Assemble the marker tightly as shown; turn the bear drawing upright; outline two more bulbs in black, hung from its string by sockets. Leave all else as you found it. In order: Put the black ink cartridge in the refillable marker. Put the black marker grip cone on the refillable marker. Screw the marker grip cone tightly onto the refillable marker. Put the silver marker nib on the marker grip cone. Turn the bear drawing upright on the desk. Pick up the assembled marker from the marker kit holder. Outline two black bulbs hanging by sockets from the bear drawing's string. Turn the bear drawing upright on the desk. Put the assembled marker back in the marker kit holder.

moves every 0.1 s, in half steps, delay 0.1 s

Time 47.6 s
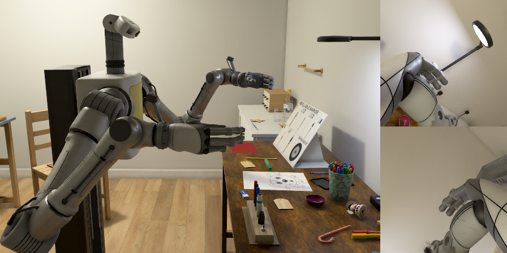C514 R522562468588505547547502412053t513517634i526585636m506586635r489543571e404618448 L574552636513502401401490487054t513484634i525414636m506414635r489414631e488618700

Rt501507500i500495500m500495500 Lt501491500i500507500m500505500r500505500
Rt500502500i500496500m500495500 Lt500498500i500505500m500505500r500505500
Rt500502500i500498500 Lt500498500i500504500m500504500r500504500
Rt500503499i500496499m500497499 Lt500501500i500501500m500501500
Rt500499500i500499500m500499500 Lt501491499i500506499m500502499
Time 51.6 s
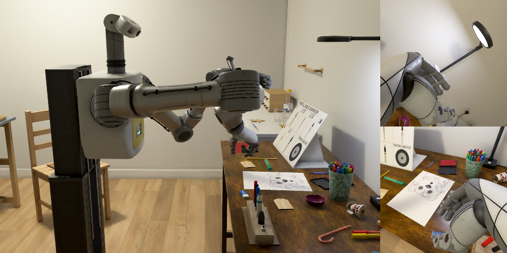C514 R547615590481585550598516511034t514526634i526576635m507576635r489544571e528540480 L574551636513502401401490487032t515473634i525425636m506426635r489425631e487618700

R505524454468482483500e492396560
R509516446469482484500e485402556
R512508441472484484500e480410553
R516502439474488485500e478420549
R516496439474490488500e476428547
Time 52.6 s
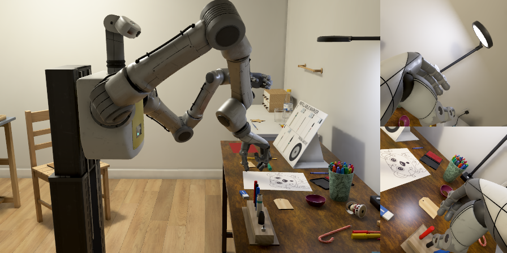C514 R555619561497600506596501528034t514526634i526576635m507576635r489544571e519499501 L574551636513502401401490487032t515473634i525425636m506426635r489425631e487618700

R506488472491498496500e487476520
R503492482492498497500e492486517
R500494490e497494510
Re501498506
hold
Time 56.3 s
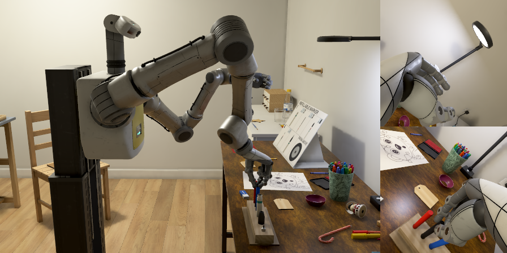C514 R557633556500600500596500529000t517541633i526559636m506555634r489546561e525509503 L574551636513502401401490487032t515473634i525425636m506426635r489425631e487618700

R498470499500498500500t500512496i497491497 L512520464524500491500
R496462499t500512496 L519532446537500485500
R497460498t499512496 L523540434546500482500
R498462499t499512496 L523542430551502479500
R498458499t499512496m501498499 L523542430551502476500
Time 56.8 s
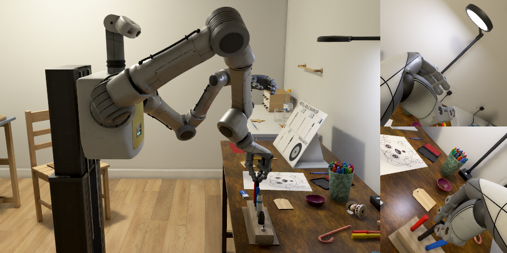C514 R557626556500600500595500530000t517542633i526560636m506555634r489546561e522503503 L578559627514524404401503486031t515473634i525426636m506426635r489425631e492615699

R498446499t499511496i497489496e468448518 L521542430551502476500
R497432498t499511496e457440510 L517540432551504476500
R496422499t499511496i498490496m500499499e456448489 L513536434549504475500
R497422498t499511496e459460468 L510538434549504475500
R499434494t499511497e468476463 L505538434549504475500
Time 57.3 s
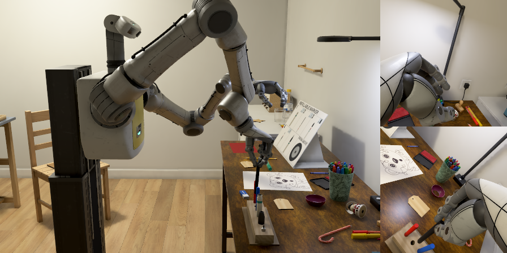C514 R557612556501600500595500530000t517542634i526560636m507555634r489546561e512490503 L584571611521560423404528496031t515473634i525426636m506426635r489425631e503609695

R499450492t499511497i497490496e476490459 L503538437548506474500
R497470480t499511496e486506446 L499536439548506474500
R497484465t499511496e491520433 L493536440548506474500
R494498445t499511496e493536414 L488538440547506471500
R494506432t499511496e488546400 L481538443547508471500
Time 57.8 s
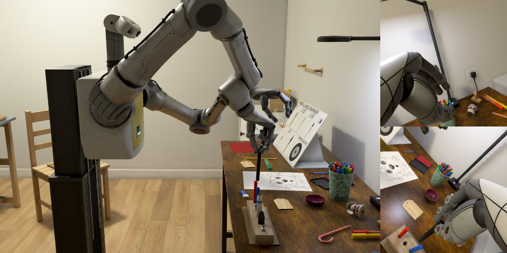C514 R557600553500600500595500530000t517542634i526559636m507556634r489546561e506488490 L585582596535581453413547517031t515473634i525426636m506426635r489425631e512606687

R494508432t499511496i497489496e485548408 L475538443547508471500
R495508444t499511496m500499500e483534434 L471538445546508472500
R495512464t498511496 L466540449546508472500
R496516482t498511496 L459542451546510472500
Rt498511496 L452544454546512472500
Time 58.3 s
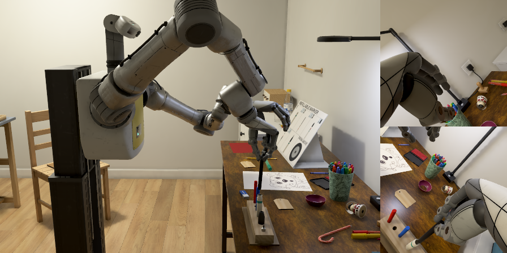C514 R556603538500600500595500530000t517542634i526559636m507556635r489546561e502497470 L580593583554583486429555544031t515473634i525426636m506426635r489425631e518606678

R499504502t498511496 L448548453546512472500
Rt498511496 L441550452546514472500
Rt498511496i497489495 L435552453546516472500
R497498500t498511496 L431554455545516474500e511506466
Rt498511496 L428558455545518474500
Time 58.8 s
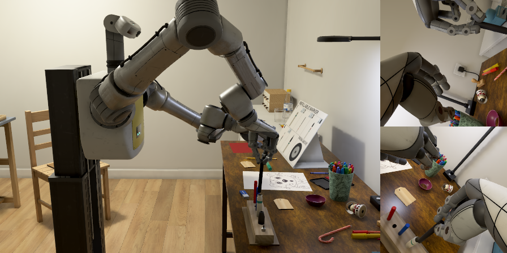C514 R557604537500600500595500530000t517542634i526559636m507556635r489546561e502498470 L568605572574566510449546573031t515473634i525426636m506426635r489425631e521609669

Rt498511496 L424562457545520474500
Rt498511496 L420566456544522476500
Rt498511496 L417566457541526476500e501514463
Rt498511496 L416568458538528476500e502512464
Rt498511496 L421564462535526477500e500514467
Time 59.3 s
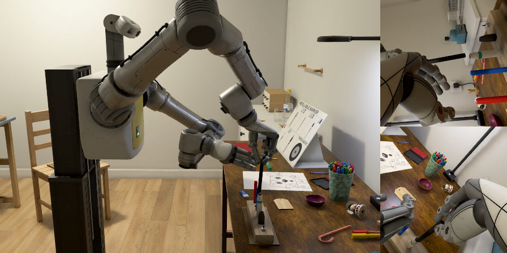C514 R556604537500600500595500530000t517542634i526559635m507556635r489546561e502498470 L549620561590541516473523594031t515473634i525426636m506426635r489425631e522613658

Rt498511496 L429558468530524480500e499512469
Rt498511496 L444546475524520485500
Rt498511496 L457536480517516491500
Rt498511496 L476520489511510496500
Rt498511496
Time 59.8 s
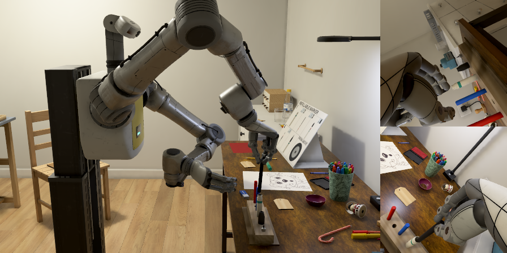C514 R556604537500600500595500530000t517542634i526559635m507556635r489546561e502498470 L533633552598521505495502600031t515473634i525426636m506426635r489425631e521616651

Rt498511496
Rt498511496
Rt498511496
Rt498511496
Rt498511496
R498498503t498511496i497489495
Rt498511496
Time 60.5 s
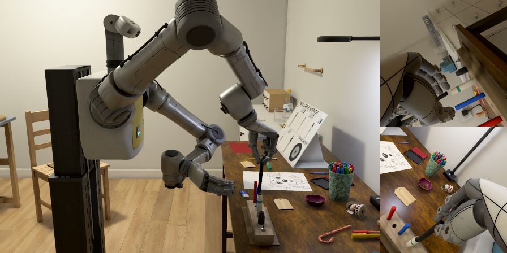C514 R556604537500600500595500530000t517542634i526559635m507556635r489546561e502498470 L532634552598521504496500600031t515473634i525426636m506426635r489425631e521616650

Rt497511496
Rt501512496i497493498m500496498
Rt501512496
R496500502t501512496
R494504501501500496500t501511496i498490497
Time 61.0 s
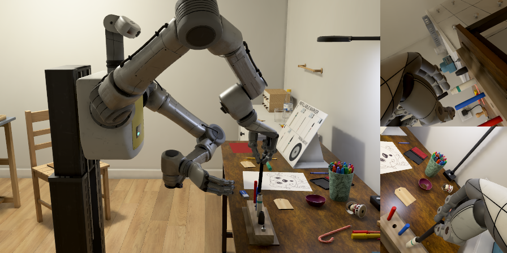C514 R556604537500600500595500530000t517542634i526561636m507555634r489546561e502498470 L532634552598521504496500600031t515473634i525426636m506426635r489425631e521616650

R493508500502500491500t501511496i498490496
R491510498500500490500t501511496
R493510500500500493500t501511496
R494510501501500496500t501512496
R496510502t501511496
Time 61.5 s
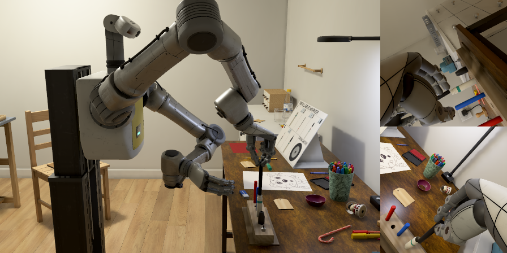C514 R555606537506600501595494530000t517542634i526560636m507555634r489546561e503501468 L532634552598521504496500600031t515473634i525426636m506426635r489425631e521616650

R496512502t501511496
R497520500t501511496
R497532500t500511497 L499500502
R498548499t500510497m499500500
R497566500t500509497m500502501e538548506
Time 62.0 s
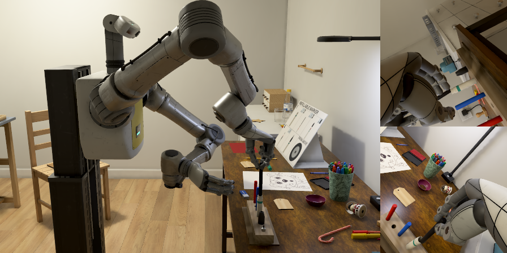C514 R555610537507600501595493530000t518544633i527561636m506552632r489546561e505504467 L531634552598521504496500600031t515473634i525426636m506426635r489425631e521616650

R497578500t501510496i497490497m500499500e544560508
R497582500t500509497e544568506
R497576498t500509497e536566502
R497562500t501510497m500501502
R499538502t500510496m500498499
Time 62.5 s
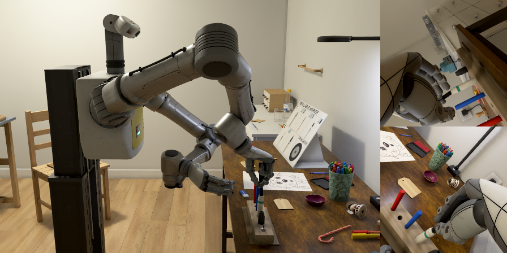C514 R555627537506600501595494530000t518545633i526558636m506552632r489546561e514517468 L532634552598521504496500600031t515473634i525426636m506426635r489425631e521616650

Rt500509497
R497500500t500507498i498493498m500498499
Rt500508497i498492497m500499500
Rt500508497
Rt500509497i497491497
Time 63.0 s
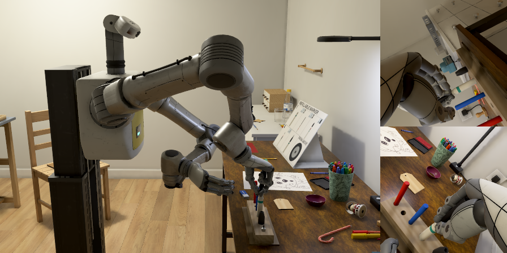C514 R555632537506600501595493530000t518546633i527559636m506552633r489546561e516522468 L531634552598521504496500600031t515473634i525426636m506426635r489425631e521616650

Rt500507498i498493498
Rt500503499i499497499
R499498502t500499500i500500499m500501500
R499496502i500501500
R499494502t500499500m500501500
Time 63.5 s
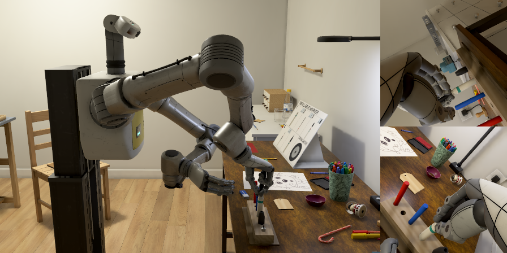C514 R555632537506600501595494530000t518545633i528560636m506552633r489546561e516522468 L532634552598521504496500600031t515473634i525426636m506426635r489425631e521616650

R497484500t500499500i499501500m500502500
R497474500t500497500i499502499m500504500
R498472493t499493500i500507499m500511501r500499503
R501476483499500502500t498488501i500510499m501519502r500499506
R501486466499500504500t498486501i498512499m501524503r500499506
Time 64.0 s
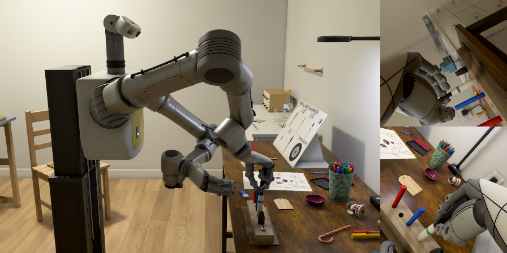C514 R555628536507600501595493530002t517542633i528565636m506555632r489546561e514518467 L532634552598521504496500600031t515473634i525426636m506426635r489425631e521616650

R502494451498502506500t498486501i497513498m502524501r500499506
R500508447498502509500t498487500i497510499m501513500r500498505
R502516454t498489500i499507501m500505500
R500530470499500504500t499494500e504512495
R499540484i501500501m500499501r500500501
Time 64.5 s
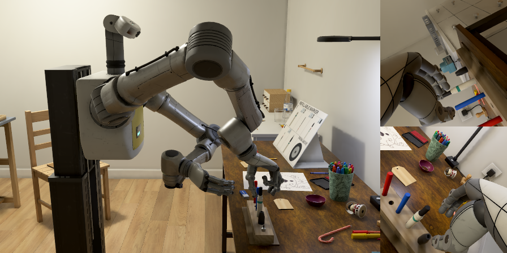C514 R556628525501600501596498529046t514521634i525582635m507584635r489543570e508515462 L532634552598521504496500600031t515473634i525426636m506426635r489425631e521616650

R498544496
R497540500
R497524500
hold
hold
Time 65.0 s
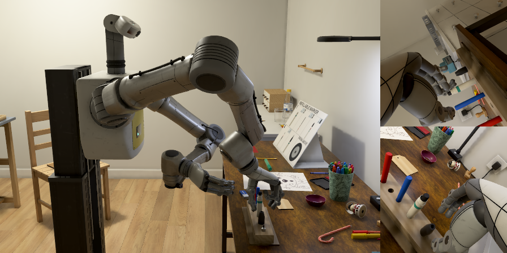C514 R556638523500600500596500529048t513519634i526582636m507583636r489543571e511523461 L532634552598521504496500600031t515473634i525426636m506426635r489425631e521616650

R498498503
R499500504t500502500i500498500m500498500
R498514509499500502500t501506500i500495500m500495500
R499530514i500495500m500495500
R497536513t501505500i500495500m500494500
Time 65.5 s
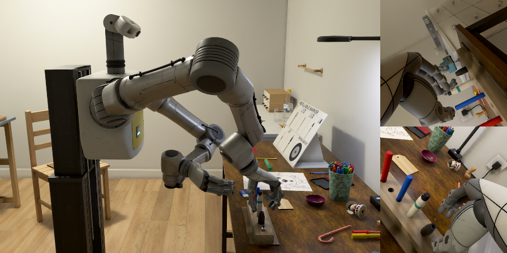C514 R556639523500600500596500529044t514521634i526580636m507581636r489543571e512524462 L532634552598521504496500600031t515473634i525426636m506426635r489425631e521616650

R498532509t501505500i500495500m500494500
R496530505i500495500m500494500
R496530502t501504500i500495500m500494500
R499518502t501505500i500494500m500494500
R499506502i500494500m500494500
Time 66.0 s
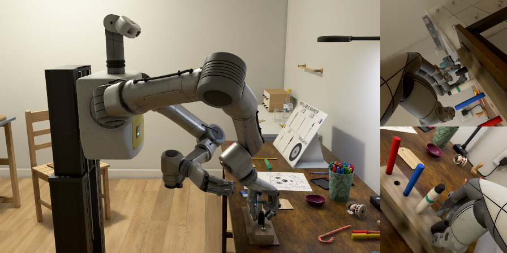C514 R556648525499600500596501529028t515528634i526572636m507571636r489543571e516532463 L532634552598521504496500600031t515473634i525426636m506426635r489425631e521616650

Rt501505500i500494500m500494500
Rt501505500i500494500m500494500
Rt501505500i500494500m500494500
Rt500500499i500494500m500499499
Rt501506498i499498499m499497498
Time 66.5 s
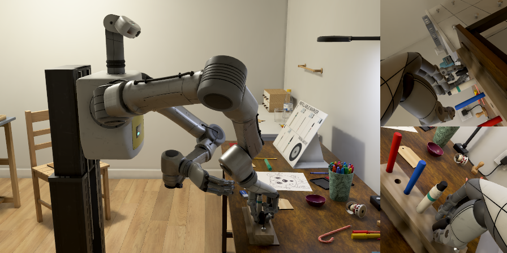C514 R556649525500600500596500529015t516533635i526564636m507564637r489543571e516533462 L532634552598521504496500600031t515473634i525426636m506426635r489425631e521616650

Rt501513497i499497498m499495497r500500497
Rt502514497i499497498
Rt501512497i499495498m500494498r500500497
R499488502t501510497r500500497
R499478502t501510497r500500497
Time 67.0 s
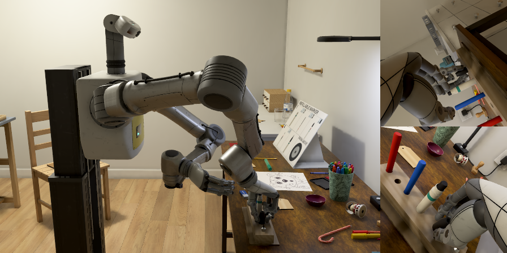C514 R556649525500600500596500529013t516534634i526563636m506564636r489543568e516533462 L532634552598521504496500600031t515473634i525426636m506426635r489425631e521616650

R499470502t501510497r500500497
R497468500t501511497r500501497
R497460500t501511497r500501497e493462510
R499450502t501511497r500501497
R498434503t500510497
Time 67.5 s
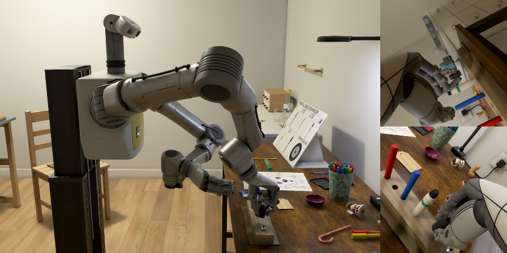C514 R556642525500600500596500529013t516534634i526563635m507563636r489544563e514527462 L532634552598521504496500600031t515473634i525426636m506426635r489425631e521616650

R498424503t500510497r500501498 L500500500
R499430504t500511497 L511512486
R500446510t501513496i499494498m500494497r500502499 L524526468
R501466526t501514496m500493497 L539538452498500499500e504500468
R500482540t501513496 L547544445e505500461
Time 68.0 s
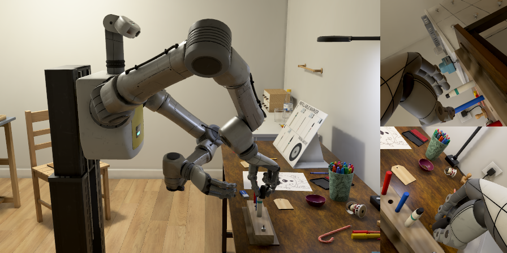C514 R556626526500600500596500529013t516534634i526563635m507563636r489546561e508513464 L534636549598521504496500600031t515473634i525426636m506426635r489425631e521617648

R501494551t500513496 L548542451500500500500e507498465
R500502553t500513496 L542534464502502501500e507494475
R498508542t500513496 L543524477506504502500e511486489
R499512524t500513496 L544516488510504500500e516478495
R500510510t500513496 L544512496512504501500e518474499
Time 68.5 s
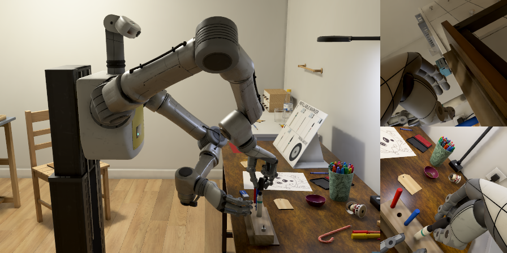C514 R556625537500600500596501529012t516534634i526563635m507563636r489547560e513512472 L546646538598520504496498600031t515473634i525426636m506426635r489425631e523616640

R498504503t500513496i498493498 L541508499510504500500
Rt500513496 L527504501507502500500
Rt500513496
Rt500513496
Rt500513496
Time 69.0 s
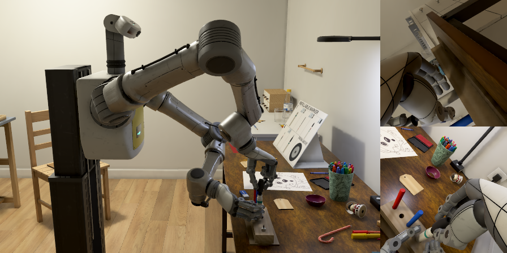C514 R556626538500600500596500529013t516534634i526563636m507563636r489547560e515513472 L555649537598520504498490600031t515473634i525426636m506426635r489425631e526612640

Rt500513496
R499502502t500513496
R498506499t500513496
R498508499t500513496
R500508500t500513496
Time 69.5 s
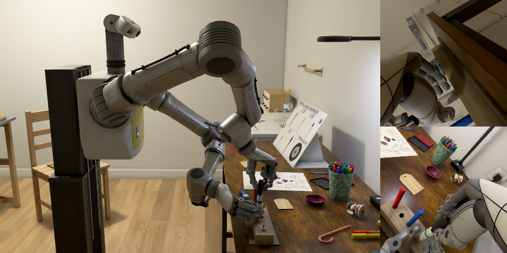C514 R556627537500600500596500529013t516534634i526563636m507563636r489547560e515514472 L554649537598520504498490600031t515473634i525426636m506426635r489425631e526612640

R499508502t500513496
R498508503t500513496
R496506502t500513496
R499504502t500513496
R499504502t500513496
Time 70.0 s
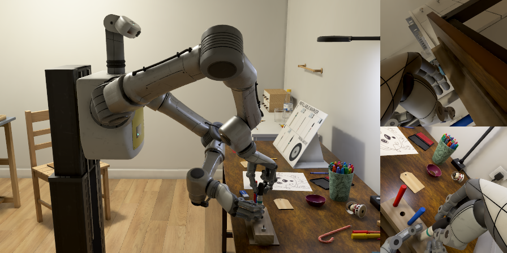C514 R556630537500600500596500529013t516534634i526563636m507563636r489547560e516516472 L554649537598520504498490600031t515473634i525426636m506426635r489425631e526612640

R499504502t500513496
R496504502t500513496
Rt500513496
R498502503t500513496
R499502502t500513496m499494497
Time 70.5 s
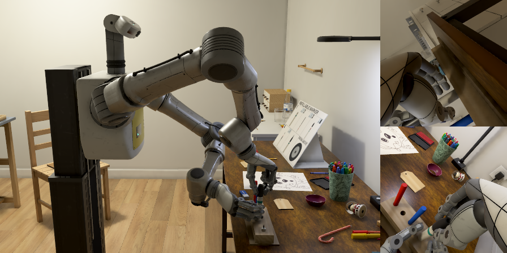C514 R556631537500600500596500529013t516534634i526563636m507563636r489547560e517517472 L554649537598520504498490600031t515473634i525426636m506426635r489425631e526612640

Rt500513496
R497504500t500515495m499493497 L499498502
Rt500515496
Rt500515496m500494498
Rt500514496
Rt500515496
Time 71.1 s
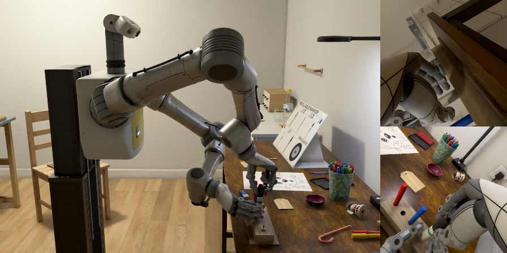C514 R557631537500600500596500529012t516534634i526563636m507563635r489547560e517518472 L554648537598520504498490600031t515473634i525426636m506426635r489425631e526612640

Rt500515496 Lt500498500i500502500m500501500r500501500
R498500503t499515496 Lt501495500i500505500m500505500r500505500
R498498506t499515495i499493497 Lt501495500i500505500
Rt499515495 Lt501495500i500506500m500505500r500505500
Rt499515495 Lt501496500i500506500m500505500r500505500
Rt499510497i499495498m500495498 Lt500501500i500506500m500505500r500505500
R496500502t499511497i498494498 Lt500501500i500506500m500505500r500505500
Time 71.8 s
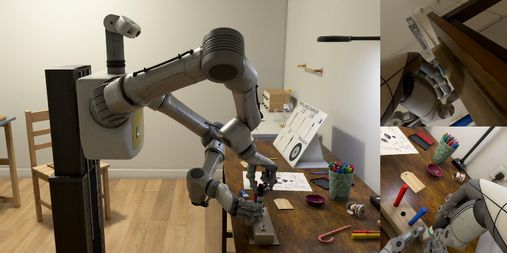C514 R557631538500600500596500529012t516534634i526563635m507563636r489547560e517518472 L555649537598520504498490600019t515468635i525433636m506432635r489432631e526612640

Rt499512497 Li500501500m500505500r500505500
R498500503500502500500t499513497 Lm500505500r500505500
R499500502500516500500t499514496i499493498m500494498e509504512 Lm500505500r500505500
R499500502500534500500t499515496 Lt501493498i499505498m500501499r500506500
R499500502498558499500t499515495 Lt502478494i498513496m500505497r500504500
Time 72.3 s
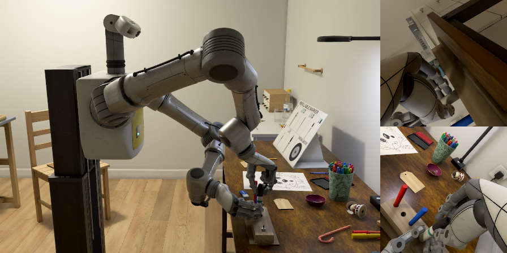C514 R556631538500600500597500525013t516534634i526563635m507563636r489547560e517518473 L554648537598520504498490600016t515470635i525435636m506439636r489440631e526612640

R499500502498576499500t499515495m500493497 Lt504465486i497520492m500509495r500505498
R498502503500584500500t499515496e539524558 Lt505461482i497522490m499512494r500508497
R498500503499584502500t499514496 Lt505461482i497523490m499512494
R499500502497584500500t499514495 Lt504462482r500507497
R499500502497586500500t499515495 Lt504462482r500508497
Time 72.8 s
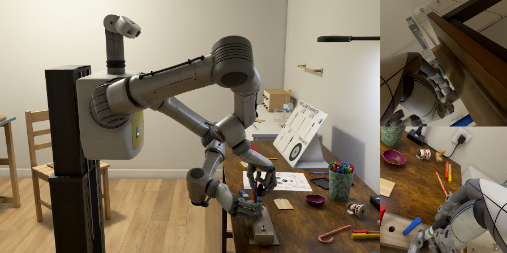C514 R557631538500600501593501464012t516534634i526562635m507563636r489547560e525523483 L554648537598520504498490600011t516466634i525438635m506440635r489442632e526612640

R497500500497586500500t499515496 Lt504462482
R497500500500586500500t499515496m499494498 Lt504462483
R497500500500584500500t499515496 Lt504462483r501508496
R497500500499584502500t499516495e518536532 Lt504462483
R498500499499586502500t499516495 Lt503462483
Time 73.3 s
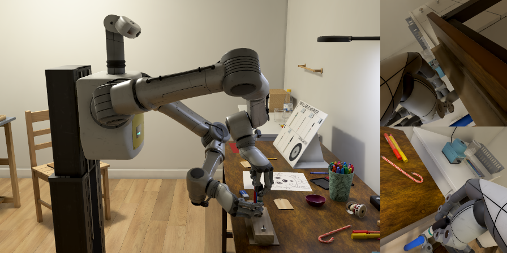C514 R557631538500600501543501410012t516534634i526562635m507562635r489547560e531531494 L554649537598520504498490599011t516466634i520438635m506440635r488442632e526612640

R498500499500586500500t499516495 Lt503462483
R498500499500586500500t499515496 Lt503462483
R497500500500584500500t499516496 Lt503462483
R497500500500586500500t499516495 Lt502462483
R498500499500586500500t499516495 Lt502462483
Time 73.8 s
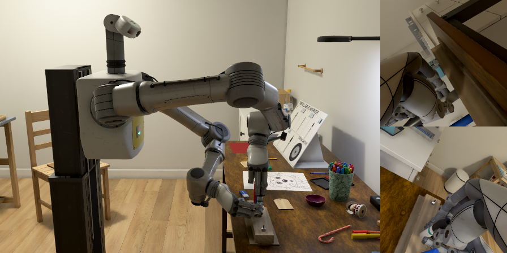C514 R556631538500600501471500404012t516534635i526562635m507562635r489547560e534539497 L555649537598520504498490599011t516466634i520438635m506440635r489442632e526612640

R498502499500586500500t499516495e501534488 Lt502462483
R498500499500584500500t499515495 Lt502462483
R498500499500584500500t499515495 Lt502462483
R498500499502586501500t499516495 Lt501462483
R498500499502586501500t499516495 Lt501462483
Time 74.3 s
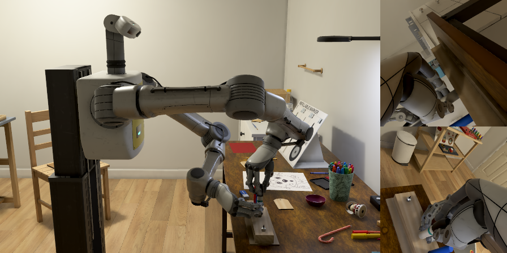C514 R556631538500600500413500450012t516534634i526562635m507563636r489547560e533547492 L555649537598520504498490599011t516466634i520438635m506440635r489442632e526612640

R498500499501586498500t499516495 Lt501462483
R497500498501586498500t499515495 Lt501462483i501523490
R497500498501586498500t499515495 Lt501462483
R498500499500586500500t499515495 Lt500462483i500522491
R499500502502586501500t498515496e467504437 Lt500462483i497519492
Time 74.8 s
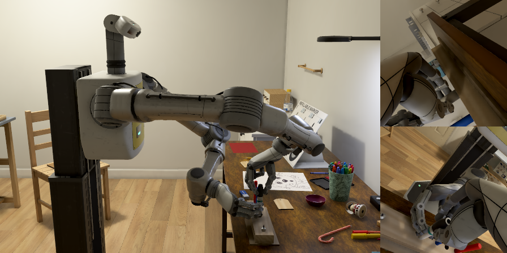C514 R556631538500600500403501523012t516534634i526562635m507563636r489547560e528552478 L554648537598520504498490600011t516466634i525438636m506440635r489442632e526612640

R499500502503586500500t498515496 Lt500461482i494516493
R499500502501586498500t498515496 Lt501461482i492514494m500510496
R497500500501586498500t498515495 Lt501461482i494517492
R497500500503586500500t498515495 Lt501462483i496519492m499511495
R497500500503586500500t498515495 Lt501462483i496520491
